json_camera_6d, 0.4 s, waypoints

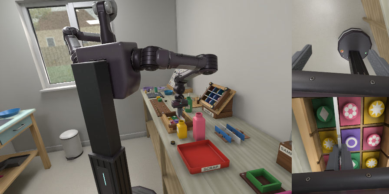R 260 139 1113, 10 95 29, -99 14 -10, 3. L -253 -214 1268, 10 95 29, 91 3 -41, 110. Base. Camera 552, -10 -95 -30
{"right": {"position": [0.260, 0.139, 1.113], "rotation": [0.137, 0.276, -0.951, -0.985, 0.135, -0.103], "gripper": 0.003}, "left": {"position": [-0.253, -0.214, 1.268], "rotation": [0.404, -0.308, 0.861, 0.909, 0.033, -0.415], "gripper": 0.110}, "base": [0.000, 0.000, 0.000]}

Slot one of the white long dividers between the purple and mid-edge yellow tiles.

{"right": {"position": [0.261, 0.148, 1.115], "rotation": [0.137, 0.277, -0.951, -0.985, 0.136, -0.102], "gripper": 0.000}, "left": {"position": [-0.253, -0.214, 1.268], "rotation": [0.404, -0.308, 0.861, 0.909, 0.034, -0.415], "gripper": 0.110}, "base": [0.000, 0.000, 0.000]}
